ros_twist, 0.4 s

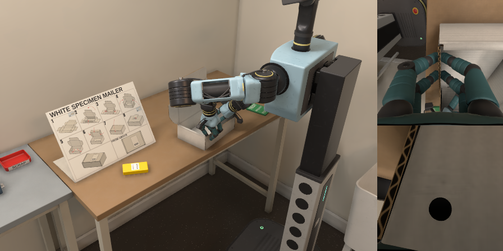R 444 -69 42, 71 -12 -70, 1 99 -17, 24, tips 19 -16 128, 19 24 130, -19 9 126, -19 -20 130. L 349 113 58, 0 -21 -98, 100 -2 0, 0, tips 18 6 130, 19 -6 130, -19 -6 130, -19 6 130. Base. Camera -428 1284 991, 52 -67 -53, -78 -62 1

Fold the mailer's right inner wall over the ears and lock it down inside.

right_twist: {linear: {x: 0.000, y: 0.000, z: 0.000}, angular: {x: 0.00, y: 0.00, z: 0.00}}
right_gripper: {position: 0.005}
right_thumb: {thumb_x: 0.000, thumb_y: 0.004, thumb_z: -0.003}
right_index: {index_x: 0.000, index_y: -0.016, index_z: -0.009}
right_middle: {middle_x: 0.000, middle_y: -0.011, middle_z: -0.005}
right_ring: {ring_x: 0.000, ring_y: 0.013, ring_z: -0.007}
left_twist: {linear: {x: 0.000, y: 0.000, z: 0.000}, angular: {x: 0.00, y: 0.00, z: 0.00}}
left_gripper: {position: 0.000}
left_thumb: {thumb_x: 0.000, thumb_y: 0.000, thumb_z: 0.000}
left_index: {index_x: 0.000, index_y: 0.000, index_z: 0.000}
left_middle: {middle_x: 0.000, middle_y: 0.000, middle_z: 0.000}
left_ring: {ring_x: 0.000, ring_y: 0.000, ring_z: 0.000}
cmd_vel: {linear: {x: 0.000, y: 0.000}, angular: {z: 0.000}}
